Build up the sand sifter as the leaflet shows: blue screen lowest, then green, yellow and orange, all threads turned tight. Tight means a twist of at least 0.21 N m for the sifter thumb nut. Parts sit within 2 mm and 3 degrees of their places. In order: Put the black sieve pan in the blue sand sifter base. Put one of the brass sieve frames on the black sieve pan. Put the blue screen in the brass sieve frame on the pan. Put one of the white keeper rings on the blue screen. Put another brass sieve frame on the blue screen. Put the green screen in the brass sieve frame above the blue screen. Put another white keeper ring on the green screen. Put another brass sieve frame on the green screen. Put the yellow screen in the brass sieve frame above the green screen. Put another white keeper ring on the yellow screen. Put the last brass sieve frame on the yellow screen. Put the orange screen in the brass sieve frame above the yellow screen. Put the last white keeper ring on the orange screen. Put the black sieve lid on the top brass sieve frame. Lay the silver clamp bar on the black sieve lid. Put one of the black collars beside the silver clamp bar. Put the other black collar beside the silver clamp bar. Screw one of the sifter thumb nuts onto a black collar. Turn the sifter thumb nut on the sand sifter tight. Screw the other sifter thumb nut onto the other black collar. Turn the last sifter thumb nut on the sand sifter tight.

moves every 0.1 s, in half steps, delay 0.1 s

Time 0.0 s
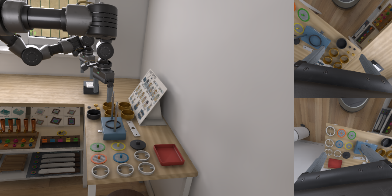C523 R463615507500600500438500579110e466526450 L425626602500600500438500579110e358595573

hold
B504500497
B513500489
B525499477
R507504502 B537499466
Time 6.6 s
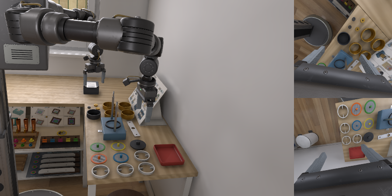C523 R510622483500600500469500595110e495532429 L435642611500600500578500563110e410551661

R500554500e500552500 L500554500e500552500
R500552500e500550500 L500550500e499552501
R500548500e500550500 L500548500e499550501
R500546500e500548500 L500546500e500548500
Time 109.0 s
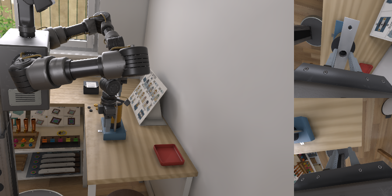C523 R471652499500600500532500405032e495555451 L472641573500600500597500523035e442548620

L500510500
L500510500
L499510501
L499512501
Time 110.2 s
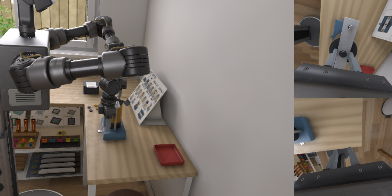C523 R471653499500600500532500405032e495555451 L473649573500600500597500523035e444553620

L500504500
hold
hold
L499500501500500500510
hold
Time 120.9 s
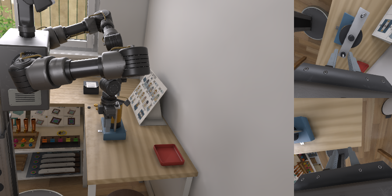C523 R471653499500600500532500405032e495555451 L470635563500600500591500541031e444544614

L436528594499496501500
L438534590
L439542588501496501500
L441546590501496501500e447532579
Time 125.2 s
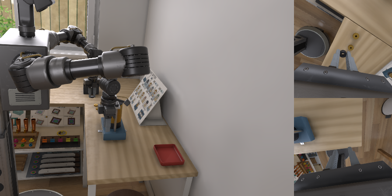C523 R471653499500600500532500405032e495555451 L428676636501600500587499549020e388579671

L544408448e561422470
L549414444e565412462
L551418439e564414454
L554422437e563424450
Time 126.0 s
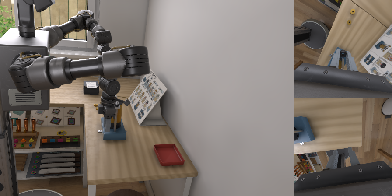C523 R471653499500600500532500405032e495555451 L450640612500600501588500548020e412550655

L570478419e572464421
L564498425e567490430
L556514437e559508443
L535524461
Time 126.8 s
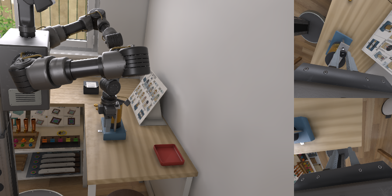C523 R471653499500600500532500405032e495555451 L468640591500600500588500548020e432546634

hold
hold
hold
L499500501
L499504501
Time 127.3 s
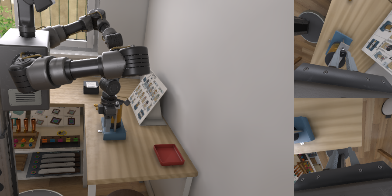C523 R471653499500600500532500405032e495555451 L468640591500600500588500548020e432546634

L499508501
L500512500
L500512500
L500512500
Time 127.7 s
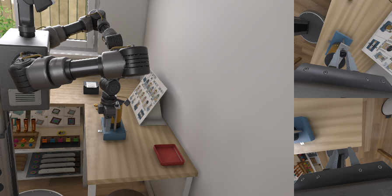C523 R471653499500600500532500405032e495555451 L468641591500600500588500548020e433547635

L500512500
L500512500
L500512500
L500512500
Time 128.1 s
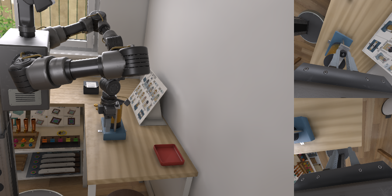C523 R471652499500600500532500405032e495555451 L468644591500600500588500548020e434549635

L500512500
L500512500
L500512500
L500510500
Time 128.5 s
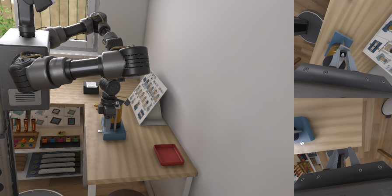C523 R471652499500600500532500405032e495555451 L468646591500600500588500548020e434551635

hold
hold
hold
L500500500500500500511
hold
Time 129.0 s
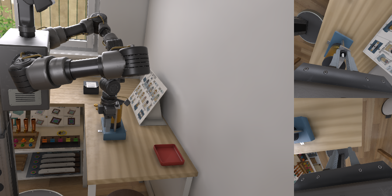C523 R471652499500600500532500405032e495555451 L468647591500600500588500548020e435552635

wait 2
L499500499
hold
L500492500
L500478500
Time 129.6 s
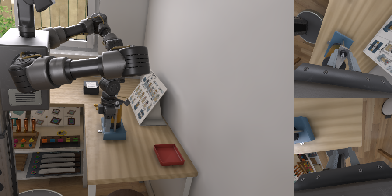C523 R471653499500600500532500405032e495555451 L468648591500600500588500548031e435552635

L497458505
L492442512500498500500e474458510
L478444533500494500500e459460526
L462466560500488500500e443476550
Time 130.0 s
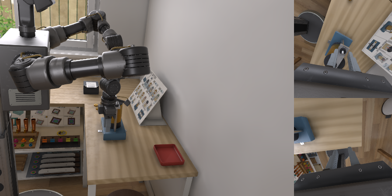C523 R471653499500600500532500405032e495555451 L468640592500600500587500549031e432547636

L448498583499484501500e432500568
L446526590499480501500
L448550586500478500500
L451564578500474500500
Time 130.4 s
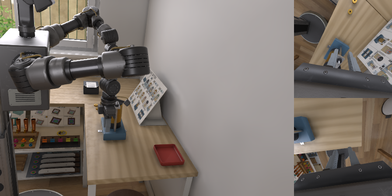C523 R471653499500600500532500405032e495555451 L459638606500600500582500557031e419546647

L453574571501474501509
L458580564501472501500
L461586561500472500500
L464590559500474500500
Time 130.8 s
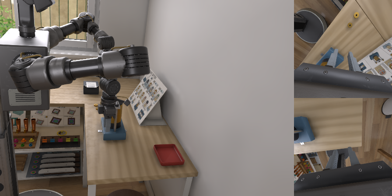C523 R471652499500600500532500405032e495555451 L449652621500600500570500571038e410557659

L465592555501476499500
L469594549501478499500e467572526
L470592545501482499500e466570522
L476584537500488500500e472566517
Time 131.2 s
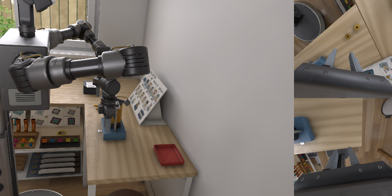C523 R471652499500600500532500405032e495555451 L443669631500600500558500581040e402571665

Re499500501 L481570530500492500500e474560513
L490544519
L492528509
L497510503
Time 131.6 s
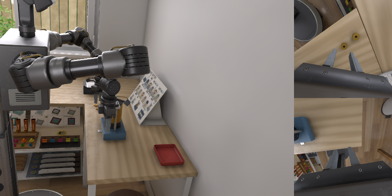C523 R471652499500600500532500405032e495555451 L438685638500600500551500586040e397582668

hold
hold
hold
L501518501
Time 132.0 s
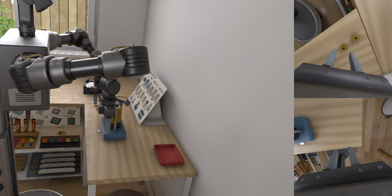C523 R471653499500600500532500405032e495555451 L438687639500600500552500586040e397583668

L503538500
L501552501
L501550501
L500538500
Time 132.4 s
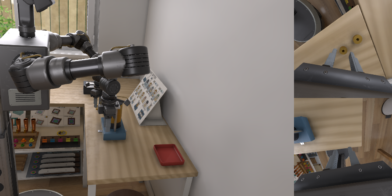C523 R471652499500600500532500405032e495555451 L438693639500600500552500586040e399587667

L499524499500500500477
L500512500
L500506500
hold
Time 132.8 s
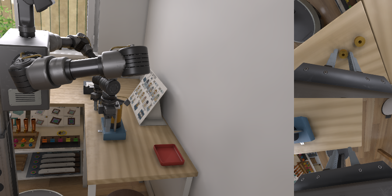C523 R471652499500600500532500405032e495555451 L438699639500600500552500586027e400591666

hold
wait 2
L500484497
L502462490
L506432473
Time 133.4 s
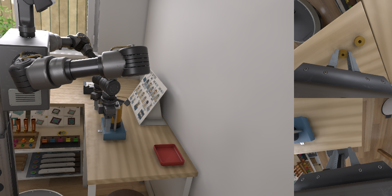C523 R471653499500600500532500405032e495555451 L438698639500600500552500586027e399590666

L507412454e514448498
Re500500500 L511404437e530442489
L516404427e541440483
L520408423
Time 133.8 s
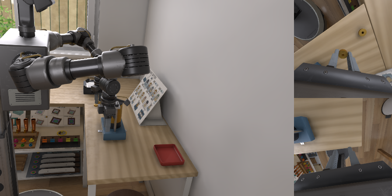C523 R471652499500600500532500405032e495555451 L440680629500600500551500586027e402581666

L522410422
L525414419
L528416417e561436454
L531420414e566416436
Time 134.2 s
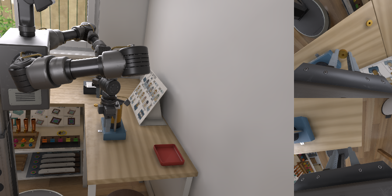C523 R471653499500600500532500405032e495555451 L445662614500600500551500586027e412570660

L532424413e562418432
L537426409e560428426
L541432408
L544438408
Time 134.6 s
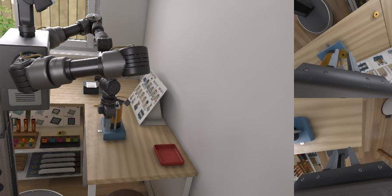C523 R471653499500600500532500405032e495555451 L452647596500600500551500586027e425555647

L546442406
L551448404
L554458401e547468408
L560468399e547476402
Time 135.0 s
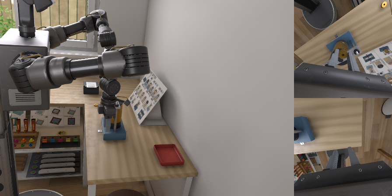C523 R471652499500600500532500405032e495555451 L460637580499600500551500586027e435546631

L561482403e544488405
L559504416
L550526432
L531534459
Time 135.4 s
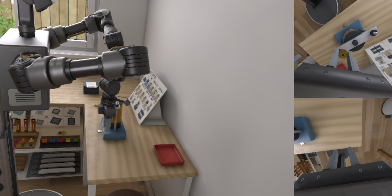C523 R471653499500600500532500405032e495555451 L474634558499600500552500586027e445544611

L514532485
L503520500
L499508501
hold
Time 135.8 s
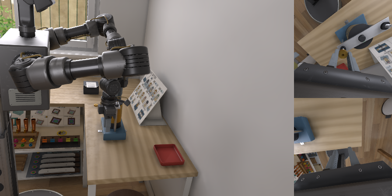C523 R471653499500600500532500405032e495555451 L477639555500600500551500586027e449549605

hold
hold
hold
L500502503
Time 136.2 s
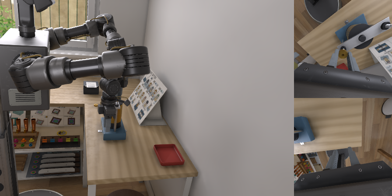C523 R471653499500600500532500405032e495555451 L477639555500600500552500586027e449549605

L500504500
L500508500
L500510500
L500512500
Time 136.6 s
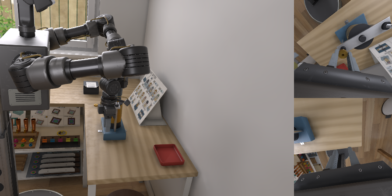C523 R471652499500600500532500405032e495555451 L477640555500600500552500586027e449549605

L500512500
L500512500
L500510500
L500506500
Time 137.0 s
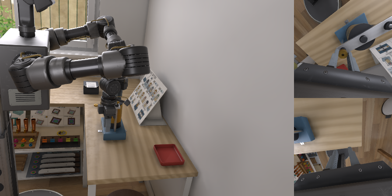C523 R471652499500600500532500405032e495555451 L477643555500600500551500586027e450551605

L499502499
hold
hold
L499502499500548500500e497488497
L499502499500594500500
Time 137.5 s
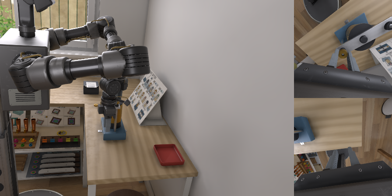C523 R471653499500600500532500405032e495555451 L477643555500600500553500585026e450552605

L499502499500620500500
L499502499500624500500e494476490
L499502499500624500500
L499502499500624500500
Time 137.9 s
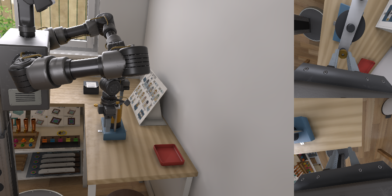C523 R471653499500600500532500405032e495555451 L477643555500600500595500530025e449548603

L499502499500624500500e494476484
L499502499500624500500
L499502499500624500500
L499502499500624500500
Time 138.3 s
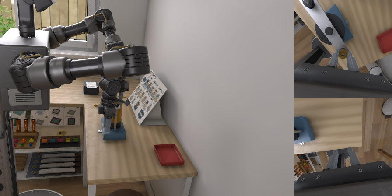C523 R471653499500600500532500405032e495555451 L477643555500600500579500439025e448543601

L499502499500624500500e493476480
L499502499500624500500
L497502500500626500500
L497502500500624500500e493478480
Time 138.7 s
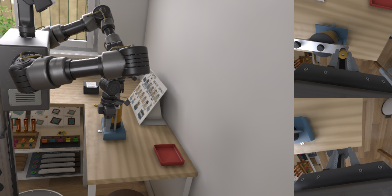C523 R471653499500600500532500405032e495555451 L477643555500600500505500400025e446538597

L497502500500624500500
L497502500500624500500e498492491
L497502500500624500500
L497502500500624500500e503506503
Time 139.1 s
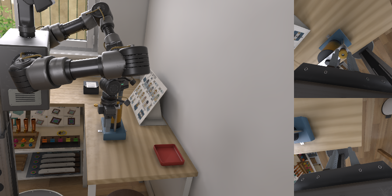C523 R471653499500600500532500405032e495555451 L477643555500600500436500423025e445535594

L497502500500624500500
L497502500500622500500e503506503
L497502500500624500500
L499502501500624500500e502506506
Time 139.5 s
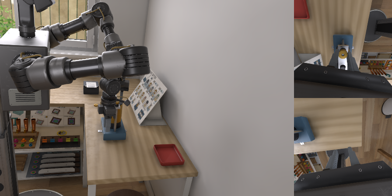C523 R471653499500600500532500405032e495555451 L477643555500600500400500498025e445534594

L499502501500624500500
L499502501500616500510
L500502500500576500508
L500502500500532500500
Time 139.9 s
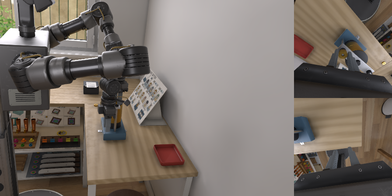C523 R471652499500600500532500405032e495555451 L477643555500600500432500574027e445534593

hold
L500500500500492500500
L500498500500450500500
L500498500500402500500
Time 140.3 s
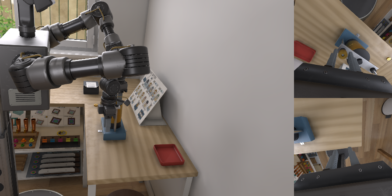C523 R471652499500600500532500405032e495555451 L477644555500600500440500580033e445533592

L500500500500376500500
L500500500500372500500
L500500500500370500500
L500500500500368500500
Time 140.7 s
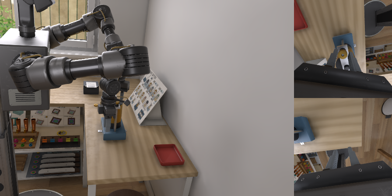C523 R471652499500600500532500405032e495555451 L477644555500600500400500509033e446538597

L500500500500370500500e508522515
L499500501500372500500
L499500501500372500500
L500502500500370500500
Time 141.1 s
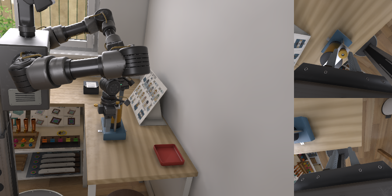C523 R471652499500600500532500405032e495555451 L477644555500600500431500427033e448542601

L500500500500370500500e505522509
L500500500500372500500
L499498499500370500500
L499500499500370500500
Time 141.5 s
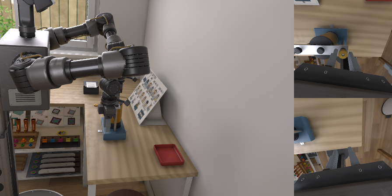C523 R471653499500600500532500405032e495555451 L477644555500600500514500401033e449547603

L500500500501370501500
L500502500501370501500e505518506
L500500500500372500500e500498500
L500500500500372500500
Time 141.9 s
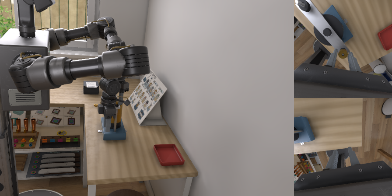C523 R471652499500600500532500405032e495555451 L477644555500600500586500449033e450553605

L497500500500370500500e500500500
L499500501500370500500e499496499
L500500500500370500500
L500500500500372500500e500500500
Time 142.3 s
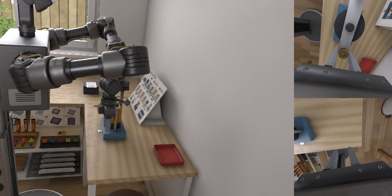C523 R471653499500600500532500405032e495555451 L477644555500600500597500526033e450552605

L500500500500370500500e500498500
L500498500500378500483
L499500499499420501500
L500500500500466500500
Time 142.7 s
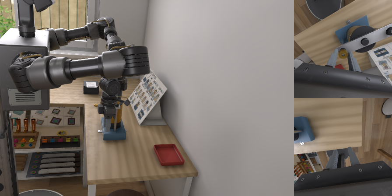C523 R471652499500600500532500405032e495555451 L477644555500600500535500594028e450553605

hold
L499500499500508500500
L499500499500552500500e496486498
L499500499500596500500
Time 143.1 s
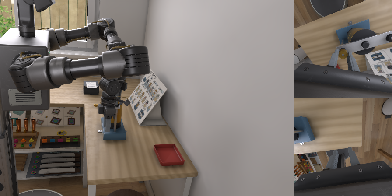C523 R471653499500600500532500405032e495555451 L477644555500600500530500596027e450554606

L499500499500624500500
L499500499500630500500e494472490
L499500499500630500500
L499500499500630500500
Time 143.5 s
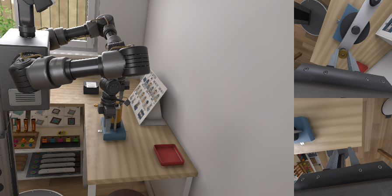C523 R471652499500600500532500405032e495555451 L477644555500600500592500539027e449550604

L499500499500630500500
L499500499500630500500e494474484
L499500499500628500500
L499500499500630500500
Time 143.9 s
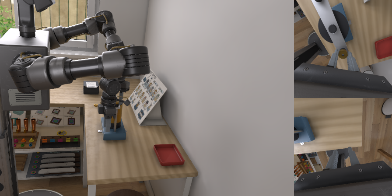C523 R471652499500600500532500405032e495555451 L477644555500600500588500452027e448545602

L499500499500630500500e493474480
L499500499500630500500
L499500499500630500500
L499500499500628500500
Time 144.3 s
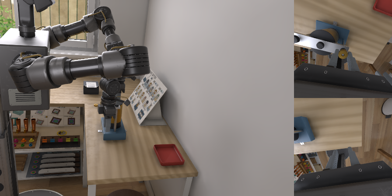C523 R471653499500600500532500405032e495555451 L477644555500600500518500402027e447540598

L499500499500630500500e492474475
L497500500500630500500
L497500500500630500500e498492491
L497500500500630500500
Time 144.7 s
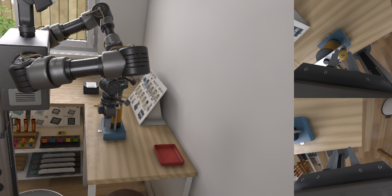C523 R471653499500600500532500405032e495555451 L477644555500600500434500425027e445535594

L499500499500630500500e501504504
L499500499500628500500
L499500499500628500500e501504504
L499500499500630500500
